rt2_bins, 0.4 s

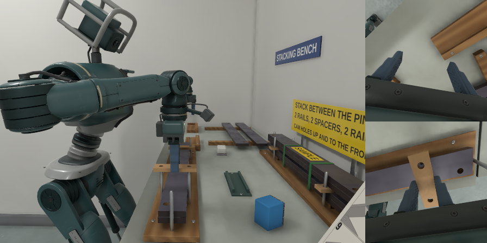R 391 -285 124, 0 1 -100, 13 -99 -1, 31. L 277 649 132, -1 0 -100, 66 75 -1, 86. Base. Camera 514 -863 335, -17 97 -16, 98 17 -1

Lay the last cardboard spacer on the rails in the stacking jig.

0 128 128 99 128 128 128 206 128 128 128 128 128 128 56 128 128 128
